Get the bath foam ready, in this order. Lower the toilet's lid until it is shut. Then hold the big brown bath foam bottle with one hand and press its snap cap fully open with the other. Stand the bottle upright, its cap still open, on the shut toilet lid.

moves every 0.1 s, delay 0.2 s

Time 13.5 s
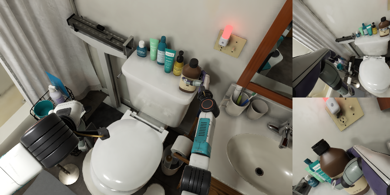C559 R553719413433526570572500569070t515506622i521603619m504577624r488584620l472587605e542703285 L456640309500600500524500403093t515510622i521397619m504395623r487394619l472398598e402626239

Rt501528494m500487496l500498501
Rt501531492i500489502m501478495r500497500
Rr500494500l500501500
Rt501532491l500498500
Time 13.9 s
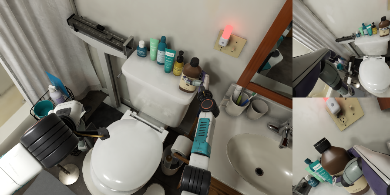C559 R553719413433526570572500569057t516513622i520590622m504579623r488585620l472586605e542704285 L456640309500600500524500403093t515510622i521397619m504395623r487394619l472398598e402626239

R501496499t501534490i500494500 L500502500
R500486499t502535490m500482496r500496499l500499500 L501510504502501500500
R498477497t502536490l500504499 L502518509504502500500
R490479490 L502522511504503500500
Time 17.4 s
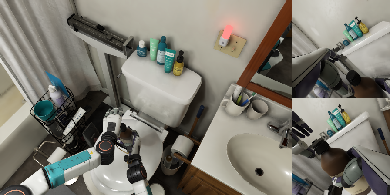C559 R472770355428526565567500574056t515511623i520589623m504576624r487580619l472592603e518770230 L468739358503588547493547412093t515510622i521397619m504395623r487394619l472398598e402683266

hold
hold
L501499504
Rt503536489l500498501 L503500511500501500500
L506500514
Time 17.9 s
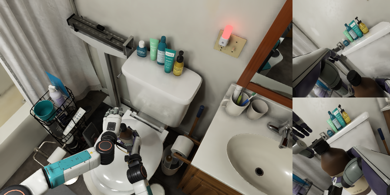C559 R472770355428526565567500574056t515511623i520589623m504576624r487580619l472590604e518770230 L468738358503588547493547412093t515510622i521397619m504395623r487394619l472398598e402683266

L508499514
L506495509
Rt502534490i501493501l500498501 L504491504
L502488503t503499500e501500500
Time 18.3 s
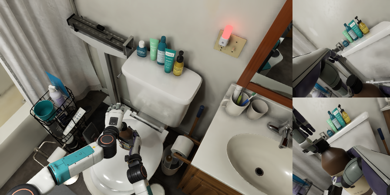C559 R472770355428526565567500574056t516512623i520591622m503576624r487579619l472588605e518770230 L471738364504589546492546412093t513511622i521397619m504395623r487394619l472398598e407685267

L502488503t504498501e500504500
Rt499534490r500500501l500498500 L503490505e503503500
R499497499 L504490507e507503501
L506492509t505496501e510507501
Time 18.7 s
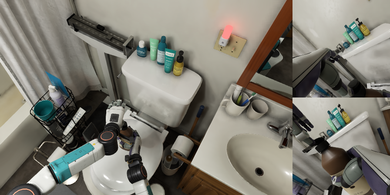C559 R472770355428526564567501574056t517512623i520591622m503576624r487578619l472586605e518770230 L471734366504589546492546412093t513512621i521397619m504395623r487394619l472398598e408685267

Ri501493501m501484496r500498499l500504499 L506496513e514512501
Rm501483495r500495499l500506499 L505498515t501499500e517515501
L506500515501500500500t498501500e520516501
L505502513e519513500
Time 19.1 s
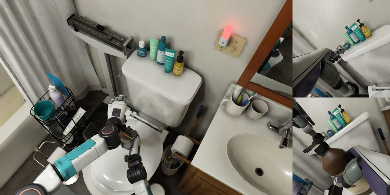C559 R471769355428526564567500574056t513512623i521589623m504576624r487580620l472587605e518770230 L474731371504589546492546412093t517508622i521397619m504395623r487394619l472398598e413688267

Rt504534490i500496500l500499500 L503502509e515510500
L501500503e505507500
L499497497e496504500
Rm501482495l500503499 L495492488e480503499
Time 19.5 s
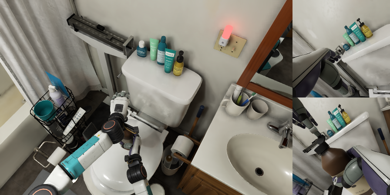C559 R472770355428526565567500574055t513513623i521588623m503576624r487579620l472590604e518770230 L476732376504589546492546412093t515511622i521397619m504395623r487394619l472398598e421693267

L492485479
L487482472
L483479467
L482481467
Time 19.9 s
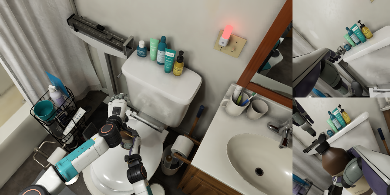C559 R472770355428526565567500574054t514513622i521587623m503577624r487579620l472592603e518770230 L473728370504588547492547412093t515510622i521397619m504395623r487394619l472398598e413694267

L484484471
L490490481
L496496492
Rt504533491l500501500
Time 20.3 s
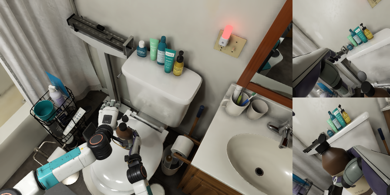C559 R472770355428526565567500574054t514513622i521587623m503577624r487579620l472592603e518770230 L466721358504588547492548412093t515510622i521397619m504395623r487394619l472398598e396691264

hold
hold
R500506499
R500519499501500500500l500499501
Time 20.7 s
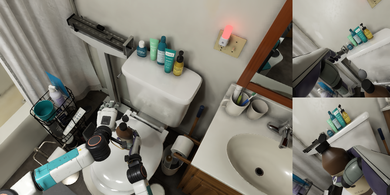C559 R472770355428526565567500574054t515513622i521587623m503577624r487579620l472593603e518770230 L465721357504588547492547412093t515510622i521397619m504395623r487394619l472398598e394690264

R501533499503500501500 L500499499
R501541500504500502500
R500547499504500501500
R500548499504500501500t502532491l500498501
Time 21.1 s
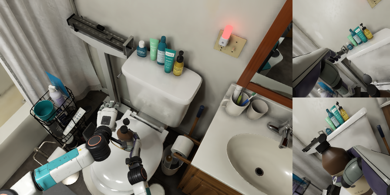C559 R472780355428523565567498574054t515513622i521587622m503577624r487579620l472592603e514771228 L466721357504588547492547412093t515510622i521397619m504395623r487394619l472398598e394690264

R499543498503500501500
R499534498503500501500
R499522499e493494512
R500513499l500498501e500497508
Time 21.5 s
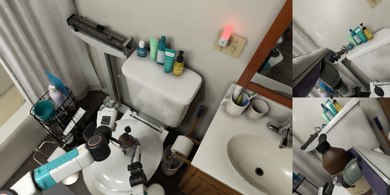C559 R472801355427518566567495575054t515513622i521587622m503577624r487579620l472590604e502769229 L465721357504588547492547412093t515510622i521397619m504395623r487394619l472398598e394690264

R500508500e501498506
R500507500e501499506
R501503500e501499504
Rl500498501e501500501
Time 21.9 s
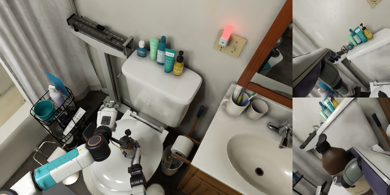C559 R471807355427517566567495574054t515513622i521587622m503577624r487579620l472588605e500768233 L466721357504588547492547412093t515510622i521397619m504395623r487394619l472398598e394690264

R500499499
hold
hold
Rt501532491l500498500
hold
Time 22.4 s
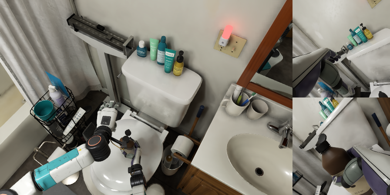C559 R472808355427517566567495574054t515513622i521587622m503577624r487579620l472586605e500767234 L465721357504588547492547412093t515510622i521397619m504395623r487394619l472398598e394690264

R500500500
Rm502481495l500504499
Rl500506499
hold
hold
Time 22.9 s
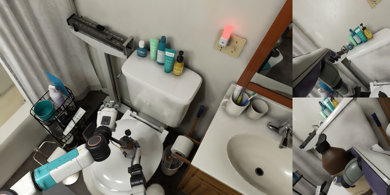C559 R471808355427517566567495574054t515513622i521587622m503577624r487579620l472585605e500767234 L466721357504588547492547412093t515510622i521397619m504395623r487394619l472398598e394690264

R500501500t500522495i500498500m500488497r500497500l500499500
R500502500t500505499i500499500m500497499r500499500
Rt500499500i500501500m500501500r500501500l500499500
Rl500501500
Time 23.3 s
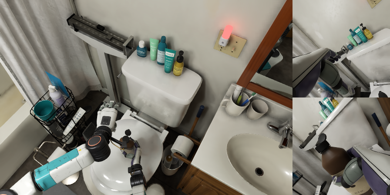C559 R471808355427517566567495574054t516513622i521587622m504577624r487579620l472589604e500767234 L466721357504588547492547412093t515510622i521397619m504395623r487394619l472398598e394690264

Rt499500500i500502500m500501500r500502500
Rt499500500m500501500l500502500
Rt499497500i500504500m500504500r500504500l500503499
Rt498494499i500505499m500509499r500508500l500506497
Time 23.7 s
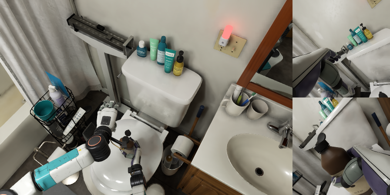C559 R471809355427518566567495574059t516510623i521589622m504578624r487580620l472590604e500767235 L465721357504588547492547412093t515510622i521397619m504395623r487394619l472398598e394690264

Rt498491499i500507499m500513499r500511500l500507497
R502499498t499491499i500508498m500514499r500511500l500507497
R509498491t500491500i500508498m500512500r500511500l499506497e512507488
R518497484t501491501i500507498m500511500r500511500e521511478
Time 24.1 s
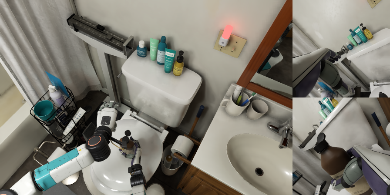C559 R472809355427518566567495574074t515503622i521595622m504589623r487590620l472596601e500767235 L465721357504588547492547412093t515510622i521397619m504395623r487394619l472398598e394690264

R523495479t501491501m500511500r500511500e524512472
R525491476501500501500t500494500e526511469
R529487473
R530483471
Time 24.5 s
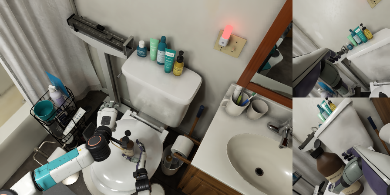C559 R480807348427518566567495574093t515492623i521603619m504603623r487604620l471601599e507771226 L466721357504588547492547412093t515510622i521397619m504395623r487394619l472398598e394690264

R525484476
R517488483
R509493492r501501500
hold
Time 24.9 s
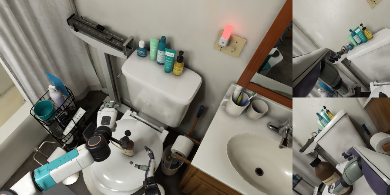C559 R491801337427517567567495574093t515490622i521603619m504605623r487605620l471601599e520773211 L466721356504588547492547412093t515510622i521397619m504395623r487394619l472398598e394690264

hold
hold
hold
hold
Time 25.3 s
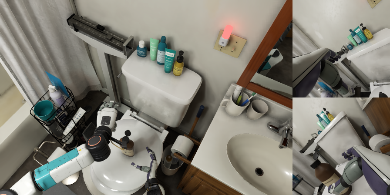C559 R493800336427517566567495574093t515490622i521603619m504605623r488606619l471601599e522773209 L465721357504588547492547412093t515510622i521397619m504395623r487394619l472398598e394690264

hold
hold
hold
hold
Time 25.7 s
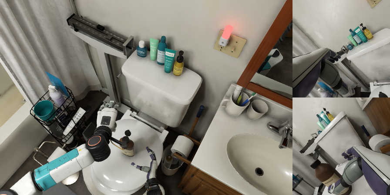C559 R493800336427517567567495574093t515490622i521603619m504605623r488606619l471601599e522773209 L465721357504588547492547412093t515510622i521397619m504395623r487394619l472398598e394690264

hold
hold
hold
hold
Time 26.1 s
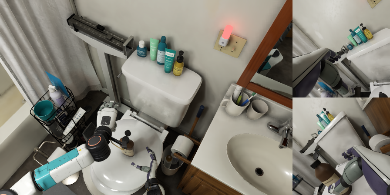C559 R493800336427517567567495574093t515490622i521603619m504605623r488606619l471601599e522773209 L465721357504588547492547412093t515510622i521397619m504395623r487394619l472398598e394690264

done
